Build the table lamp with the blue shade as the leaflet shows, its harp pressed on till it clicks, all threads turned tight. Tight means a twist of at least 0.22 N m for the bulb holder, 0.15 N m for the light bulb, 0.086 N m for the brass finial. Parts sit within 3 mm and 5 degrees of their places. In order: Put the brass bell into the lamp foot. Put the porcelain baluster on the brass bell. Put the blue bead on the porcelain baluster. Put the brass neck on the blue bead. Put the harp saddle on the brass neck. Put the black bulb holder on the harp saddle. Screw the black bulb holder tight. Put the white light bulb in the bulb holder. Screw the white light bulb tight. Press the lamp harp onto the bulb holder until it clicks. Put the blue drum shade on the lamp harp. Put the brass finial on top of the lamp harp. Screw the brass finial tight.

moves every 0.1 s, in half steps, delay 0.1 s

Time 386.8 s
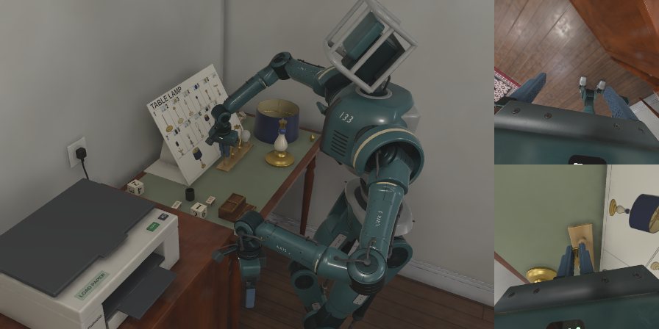C532 R489763695508597522406500535011e543670707 L506750496500600500487500599110e571696458

R585412470502478499500
R593416488502478499500
R596420508500478497500
R595426534499478498500
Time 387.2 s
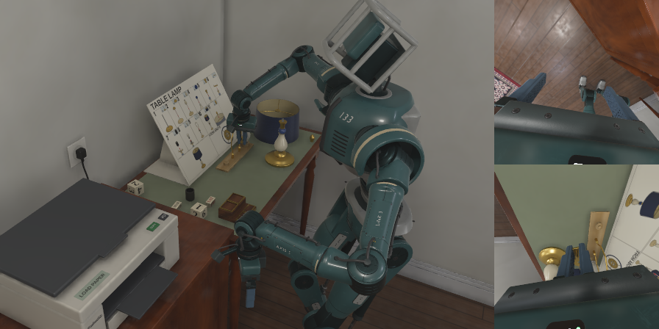C532 R505747691504597524402499522011e559667714 L506750496500600500487500599110e571696458

R592432556499478498500e649522509
R588442574500478497500e649524496
R582454581500478497500e640518483
R576470576500480497500e618512474
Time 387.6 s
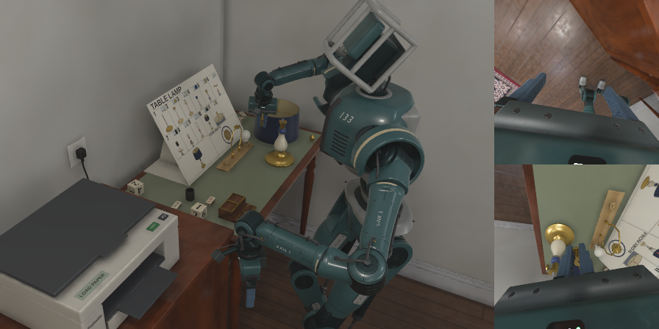C532 R523733703501597524400499506011e589671716 L506750496500600500487500599110e571696458

R570486560502484499500
R553498538502488499500
R538506521502492499500
R519508508
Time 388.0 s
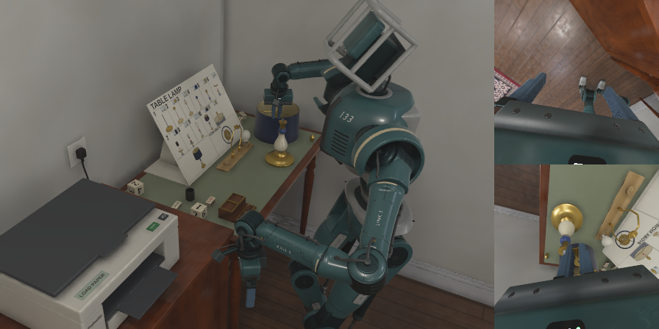C532 R536731714499597524400500495011e610672710 L506750496500600500487500599110e571696458

R508510501
R502508499
R500506500
hold
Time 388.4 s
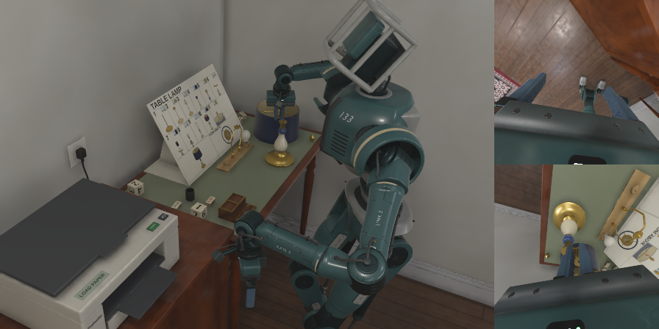C532 R538733714499597524400500494011e613671709 L506750496500600500487500599110e571696458

hold
hold
R510500500
R521502502501500502500
R530510503502500503500e534502482
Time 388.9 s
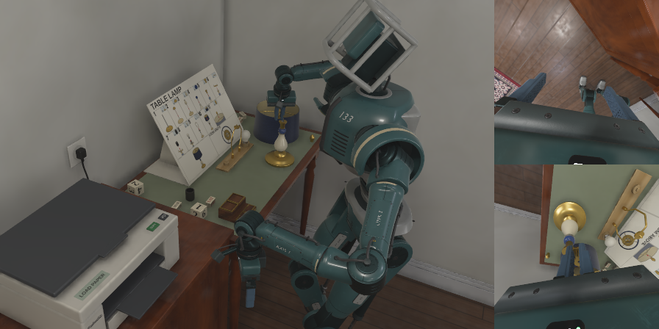C532 R539733714499597524400500494011e614671709 L506750496500600500487500599110e571696458

R530520503504500502500e534508482
R521526502
R508528501
R501528502
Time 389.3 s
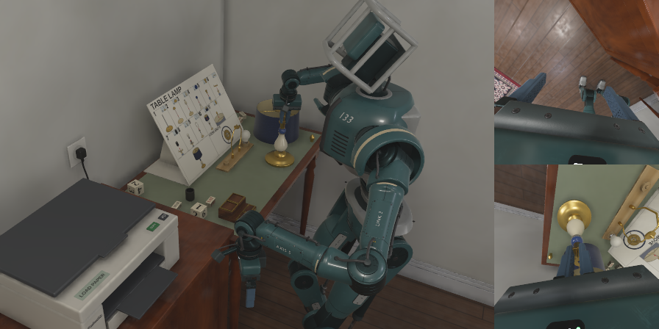C532 R544737715497597526400499494011e620672706 L506750496500600500487500599110e571696458

R500524500
R500514500
hold
hold
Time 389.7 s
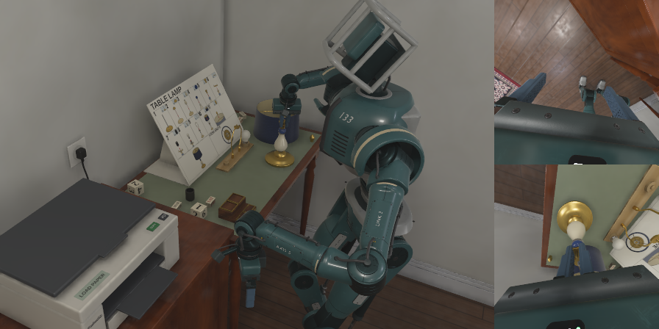C532 R544741715497596526400499494011e619672706 L506750496500600500487500599110e571696458

R500502500500500500516
hold
hold
hold
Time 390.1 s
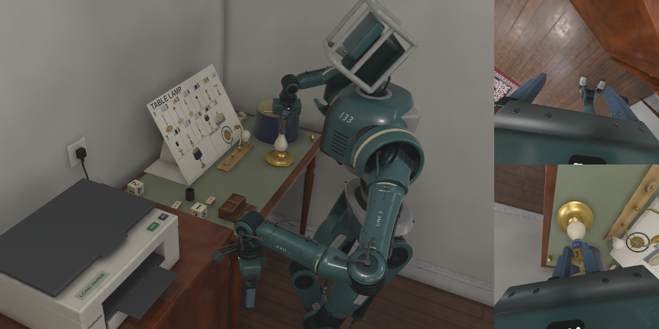C532 R544741715497596526400499494027e619672706 L506750496500600500487500599110e571696458

hold
hold
R499484496
R500466490e505500496
R501444484e506500495
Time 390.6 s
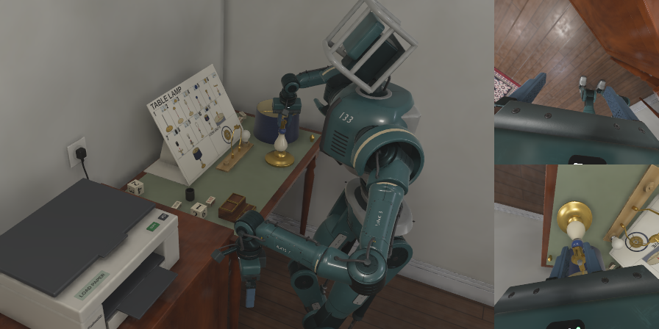C532 R544738714497596526400499494027e619672706 L506750496500600500487500599110e571696458

R492430476497500500522
R464436455494500499500
R431456431493500500500e413502540
R406486420492500499500e375498550
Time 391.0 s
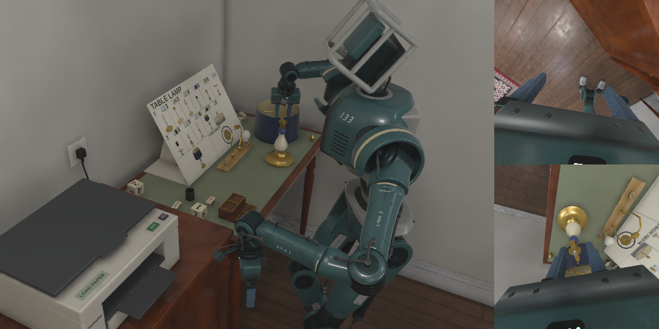C532 R540726707497597524400499494040e617671707 L506750496500600500487500599110e571696458

R396508418492500499500e352492543
R395526419492500499500e347486529
R393530420493500500500e348480513
R396538420492500499500
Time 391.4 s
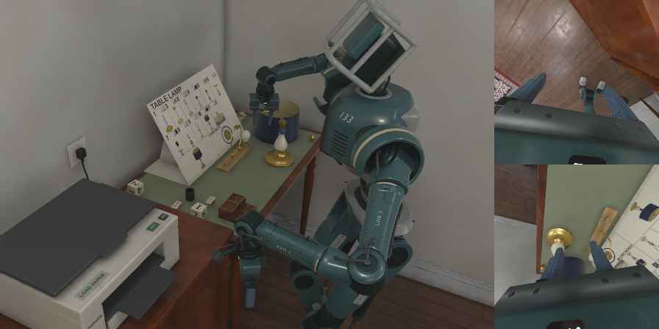C532 R518728690498598519400499494049e588670716 L506750496500600500487500599110e571696458

R396538423490500500500
R397542425490500500500
R397544425491500502500
R397546425491500502500e375496449
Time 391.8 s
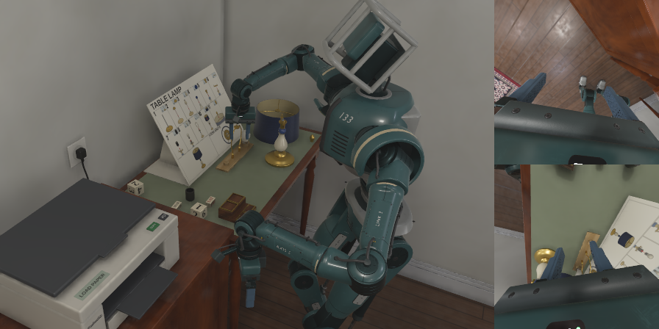C532 R496736675499599513400500494049e558666714 L506750496500600500487500599110e571696458

R395548426491500502500e385500436
R396550428491498502500e396510430
R400556430491498502500e407522425
R403558433491500502500e414530417
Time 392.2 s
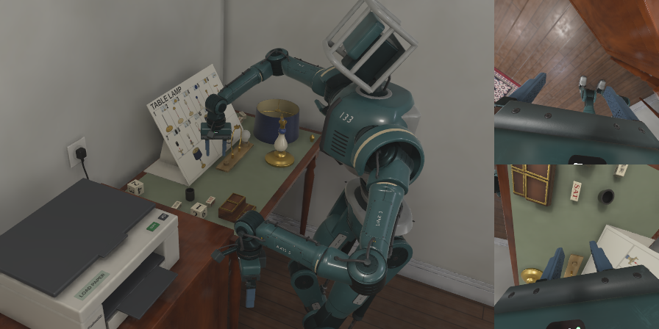C532 R475746659500600507400500494049e533667701 L506750496500600500487500599110e571696458

R407560435493500500500
R422562446493500500500
R443562460493500500500
R464554479494500502500
